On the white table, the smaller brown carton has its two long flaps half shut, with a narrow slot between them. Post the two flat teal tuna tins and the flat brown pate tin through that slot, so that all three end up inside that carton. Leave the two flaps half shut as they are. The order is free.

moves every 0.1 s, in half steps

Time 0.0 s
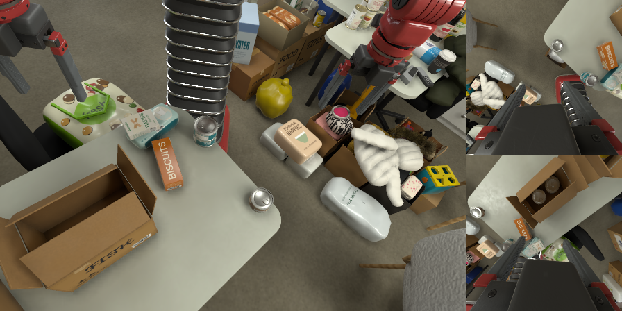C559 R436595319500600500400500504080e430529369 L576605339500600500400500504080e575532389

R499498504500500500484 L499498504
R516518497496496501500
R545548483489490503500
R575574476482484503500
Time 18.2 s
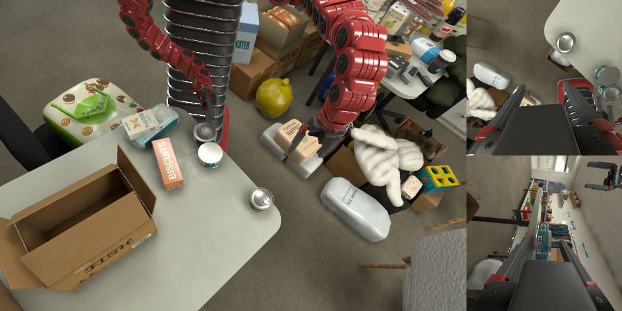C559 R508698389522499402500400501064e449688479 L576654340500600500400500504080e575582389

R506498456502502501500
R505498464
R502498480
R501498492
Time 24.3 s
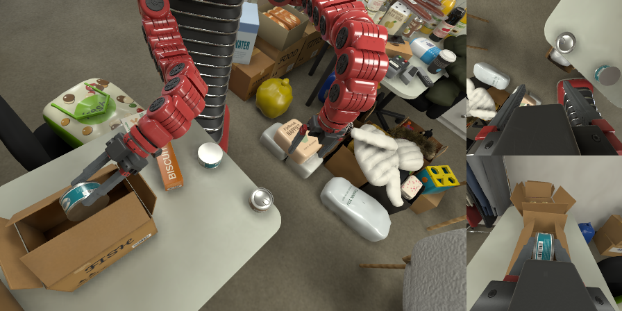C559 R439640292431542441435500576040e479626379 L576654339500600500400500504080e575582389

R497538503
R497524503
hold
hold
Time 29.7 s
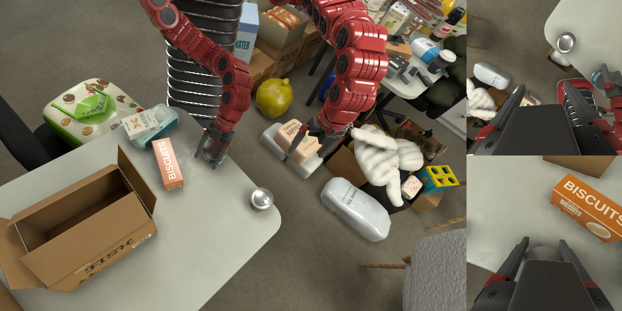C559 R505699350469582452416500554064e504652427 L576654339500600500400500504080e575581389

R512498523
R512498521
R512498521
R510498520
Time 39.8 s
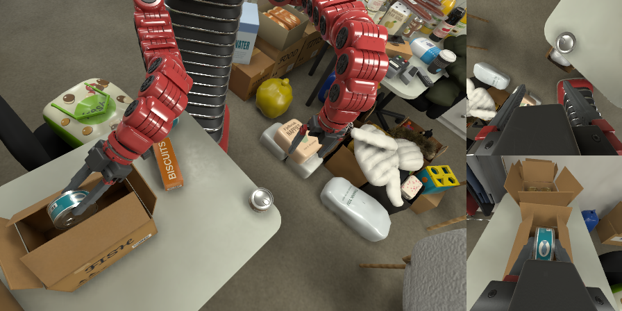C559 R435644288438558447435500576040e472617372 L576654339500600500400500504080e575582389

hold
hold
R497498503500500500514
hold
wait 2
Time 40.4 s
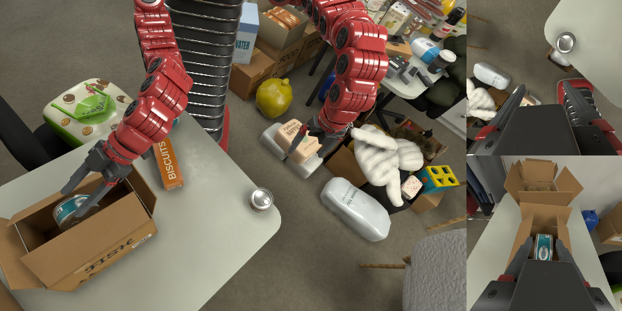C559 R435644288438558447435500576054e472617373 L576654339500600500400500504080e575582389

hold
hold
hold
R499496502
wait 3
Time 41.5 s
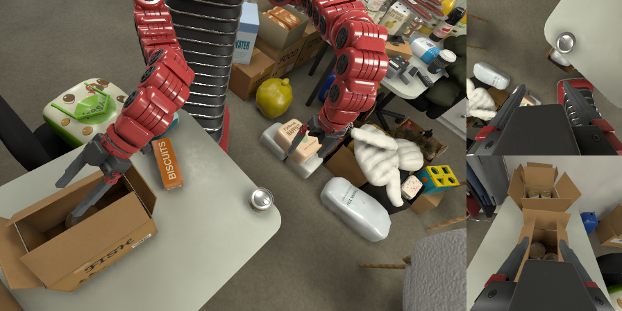C559 R437636288438557446434500575071e473613372 L576654339500600500400500504080e575582389

R608472512501478503500
R623490515501474503500
R627506518501472503500
R628512521501472503500
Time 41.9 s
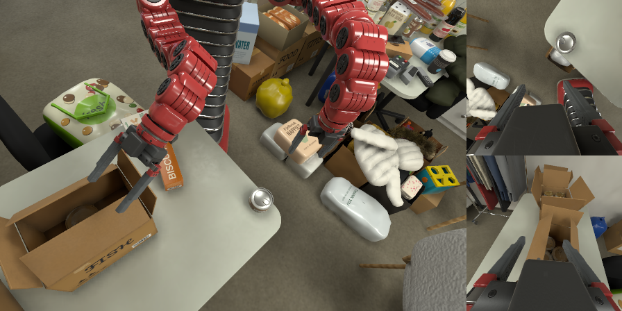C559 R457633290446557438423498564080e484614378 L576654339500600500400500504080e575582389

R625520522501472503500
R627530524502472501500
R624538528502472501500
R618542530502472501500
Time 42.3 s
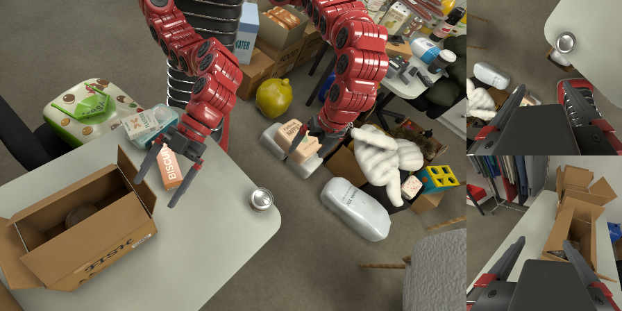C559 R476637293456557431415497552080e493619385 L576654339500600500400500504080e575582389

R618546532500470500500
R615552533500470500500
R613558535501470498500e527536547
R613558535501468498500
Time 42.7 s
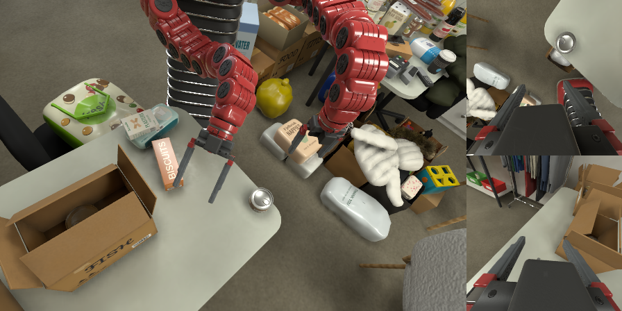C559 R500647299470557424406496534080e500626394 L576654339500600500400500504080e575581389

R608560537501468498500
R607564541503468499500
R605566545501468498500
R605566547501466496500
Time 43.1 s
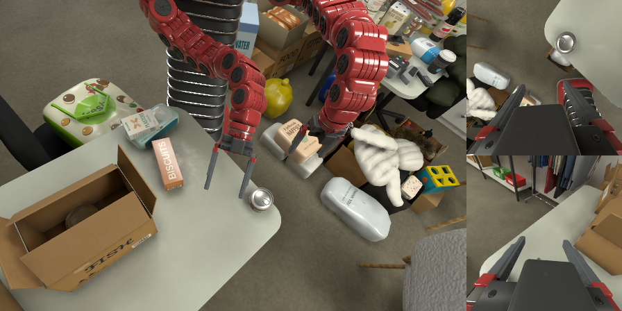C559 R519659306485558420401497516080e504632402 L576654340500600500400500504080e575582389

R604566549501466496500
R602568550501466496500
R600568554501466498500
R598564555499466496500
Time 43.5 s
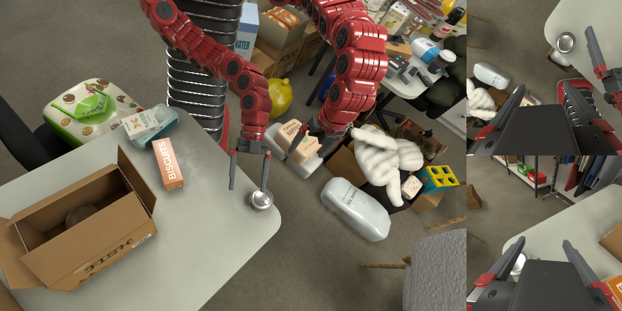C559 R537671314502559419400498496080e506639409 L576654339500600500400500504080e575582389

R589562556499468496500
R578554553499470496500
R549538537
hold
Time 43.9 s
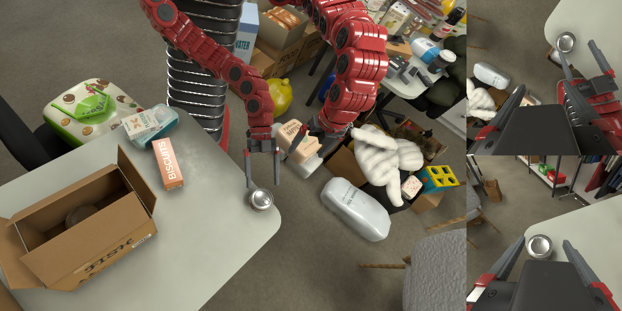C559 R551681323516559421402500480080e507645415 L576654340500600500400500504080e575582389

R506502506
R499498502500498500500
hold
hold
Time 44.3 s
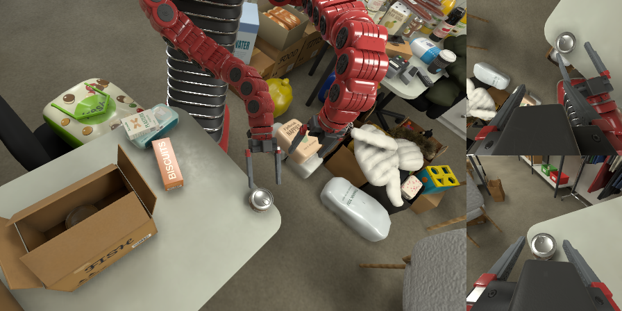C559 R552681324518559421402500478080e507645416 L576654339500600500400500504080e575582389

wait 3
R497496501
R497494501
hold
hold
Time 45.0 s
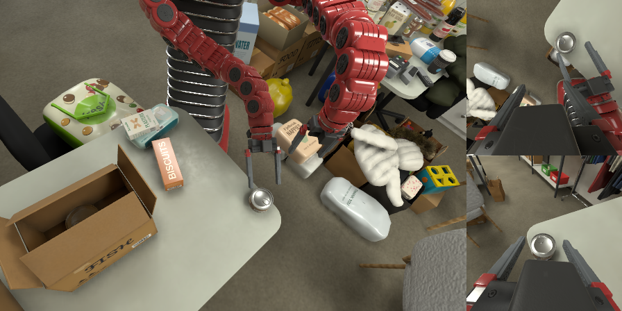C559 R552681323518559421402500478080e507645416 L576654339500600500400500504080e575582389

hold
R496530499
R496562494
R496584494
R498580493
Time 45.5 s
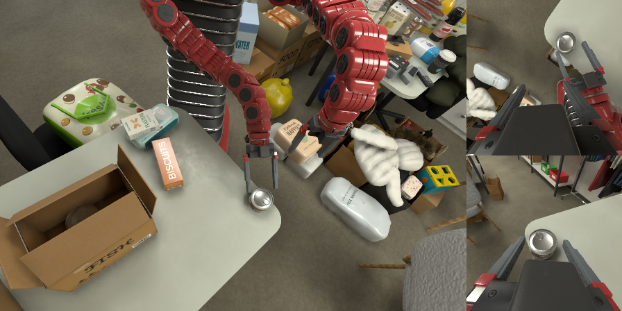C559 R551689322517559421402500478080e506649414 L576654340500600500400500504080e575582389

R501566490
R504546480
R505528472
R504512468
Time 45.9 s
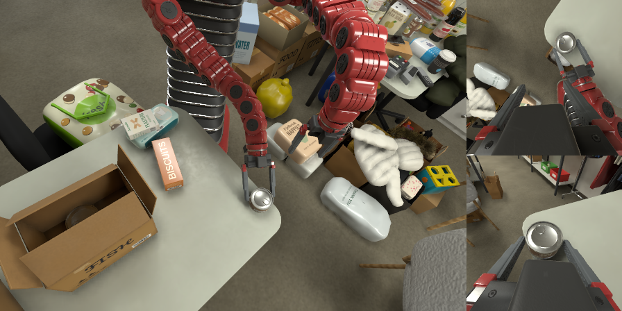C559 R552699319517558421402499478080e506650409 L576654339500600500400500504080e575582389

R507500466
R505498472
R502494480
hold
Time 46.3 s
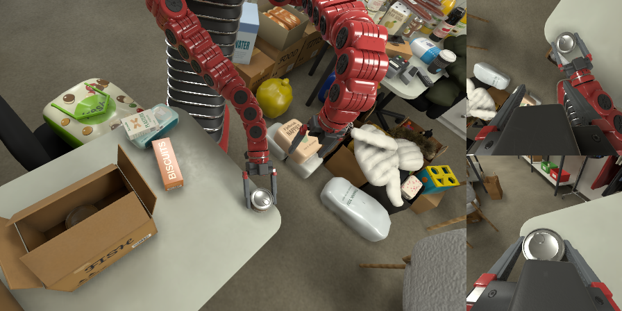C559 R553700314517558421402499478080e508644403 L576654339500600500400500504080e575582389

hold
hold
hold
hold
R497496503500500500460
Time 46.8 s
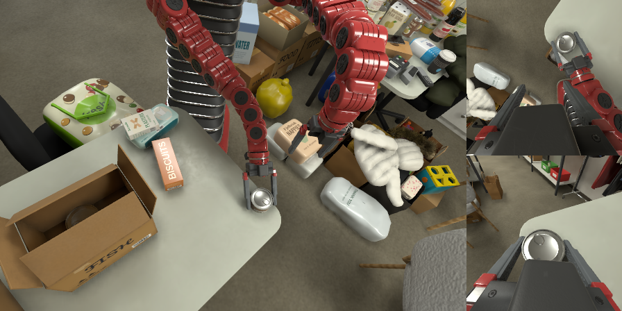C559 R554700313518559421402500478080e508643402 L576654339500600500400500504080e575582389

R497496503500500500460
R497496503500500500460
R497496501500500500490
R497492501500500500490
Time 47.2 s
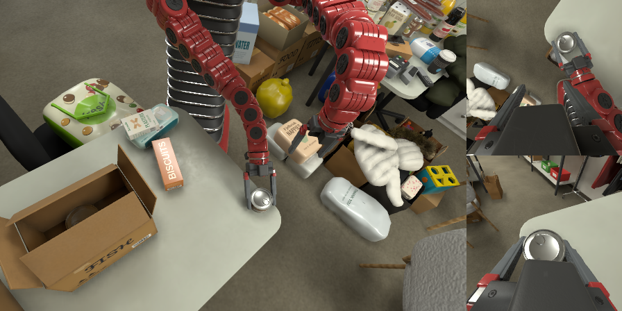C559 R554700313518559421402500478075e508643402 L576654340500600500400500504080e575582389

R499470502500500500490
R497442501
R485414495500506494500
R470398488504512489500e479466493
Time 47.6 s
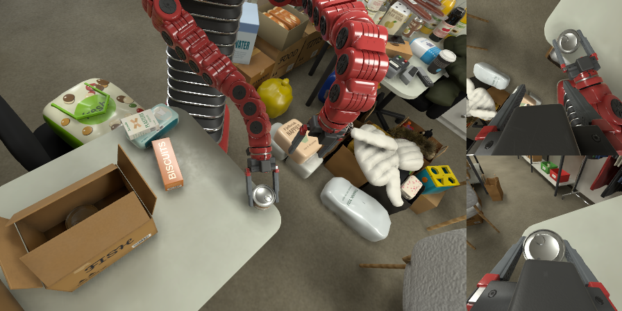C559 R553690313518559421402502479075e507642402 L576654339500600500400500504080e575582389

R454402479506520481500
R443410469509528478500
R438422463511534474500
R438434465511536472500
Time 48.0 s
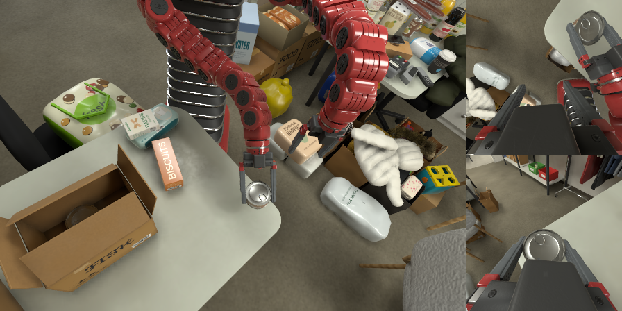C559 R544676307513562422401516496075e503636400 L576654339500600500400500504080e575581389

R439440468512536470500
R438444469512536470500
R440446472512536470500
R439450474512536470500
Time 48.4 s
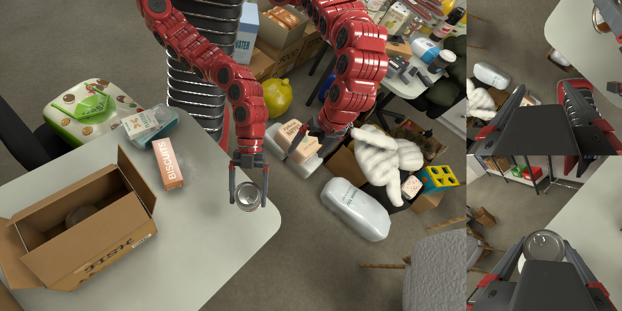C559 R533667302508565425407533518075e500630395 L576654339500600500400500504080e575581389

R441448475510536470500
R441448475510536470500
R442448477509536471500
R442450479511536472500
